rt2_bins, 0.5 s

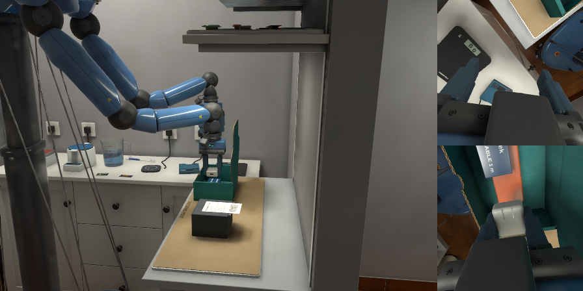R 576 -29 112, 1 0 -100, 98 -19 1, 41. L 586 292 203, 4 -12 -99, -87 -50 3, 94. Base. Camera 522 -1387 562, 5 97 -25, 100 -6 0

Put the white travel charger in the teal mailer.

0 128 128 112 128 128 126 159 128 128 128 128 128 128 0 128 128 128
